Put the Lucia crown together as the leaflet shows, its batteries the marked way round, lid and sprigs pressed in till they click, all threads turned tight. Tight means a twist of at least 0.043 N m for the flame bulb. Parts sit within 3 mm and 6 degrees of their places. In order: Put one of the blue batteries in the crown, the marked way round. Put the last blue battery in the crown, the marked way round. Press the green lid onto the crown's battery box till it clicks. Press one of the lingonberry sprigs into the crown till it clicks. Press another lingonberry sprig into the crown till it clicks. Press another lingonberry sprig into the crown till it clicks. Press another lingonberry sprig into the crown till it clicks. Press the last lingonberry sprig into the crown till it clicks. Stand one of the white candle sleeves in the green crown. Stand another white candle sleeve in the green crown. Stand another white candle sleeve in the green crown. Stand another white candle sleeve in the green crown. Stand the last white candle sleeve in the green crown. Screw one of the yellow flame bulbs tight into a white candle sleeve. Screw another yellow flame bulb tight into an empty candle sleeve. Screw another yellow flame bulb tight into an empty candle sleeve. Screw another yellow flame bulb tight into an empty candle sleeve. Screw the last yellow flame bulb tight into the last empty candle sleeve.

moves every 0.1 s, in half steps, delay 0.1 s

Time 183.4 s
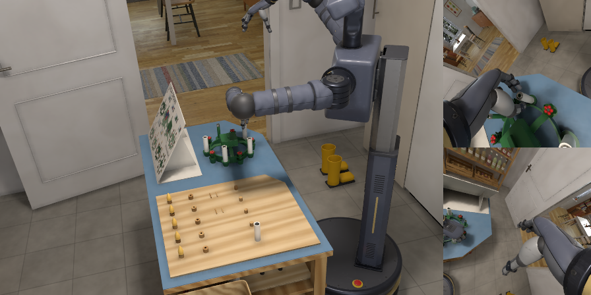C533 R530674750500600500407500536096t515488623i521606624m504606625r487607622l472604602e604657796 L509765707499600500480500402033t515477625i524430626m507429625r490460566l479461560e509694609

L472450410500496500500e524474411
L469464386500494500500e536486392
L471474377500494498500e544498392
L475480374500494498500e554502392
L479488374500492500500e563504396
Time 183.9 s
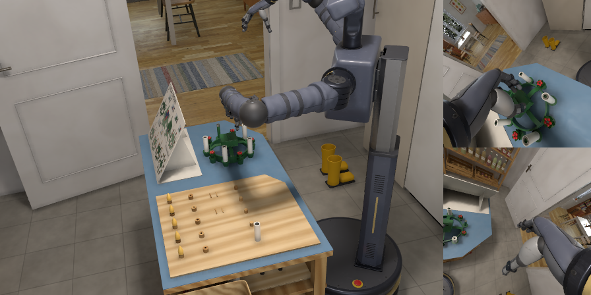C533 R530673750500600500407500536096t515488623i521606624m504606625r487607622l472604602e604657796 L501753676499600501486500401033t515477625i524430626m507429625r490460566l479461560e519689579

L483490375500492500500
L487492374498492498500
L490494371498492498500
L492496371498492498500
L494498370500490498500
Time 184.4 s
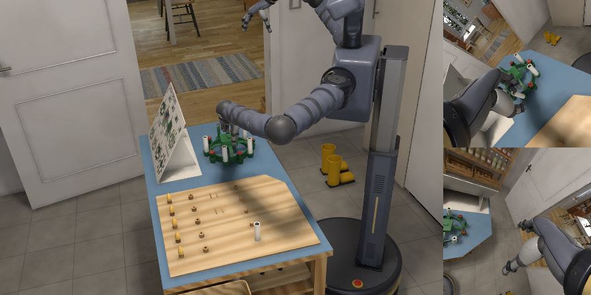C533 R530674750500600500407500536096t515488623i521606624m504606625r487607622l472604602e604657796 L498751645499600501493501400033t515477625i524430626m507429625r490460566l479461560e536691559

L499498371500490500500
L503500371498490500500
L505500372498492498500
L509502373500492498500e578512471
Re500504500 L513502372500490500500e576518475
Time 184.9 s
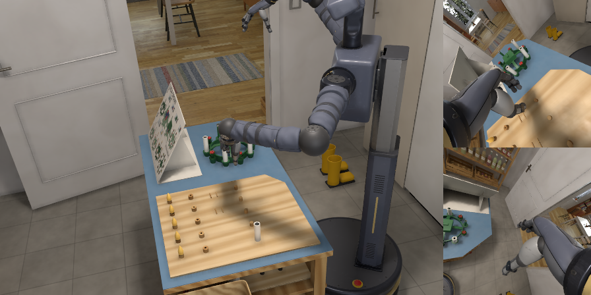C533 R530674750500600500407500536096t515488623i521606624m504606625r487607622l472604602e604657796 L499751606499600501503501400033t515477625i524430626m507429625r490460566l479461560e564694543

L516504374498490500500e571514480
L520506373498492498500e561508487
L524510374498492498500e553508491
L526512376500492500500e548510494
L531516377500494498500e544508497
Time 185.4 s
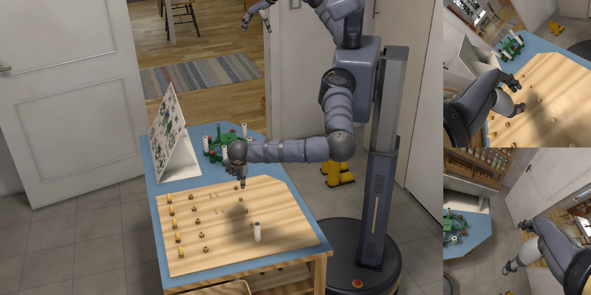C533 R530674750500600500407500536096t515488623i521606624m504606625r487607622l472604602e604657796 L504753575499600501510501401033t515477625i524430626m507429625r490460566l479461560e578697540

L534518382498494498500e532504497
L533522399e524506499
L529524418498496500500e514508499
L519528447e504502499
L514530468
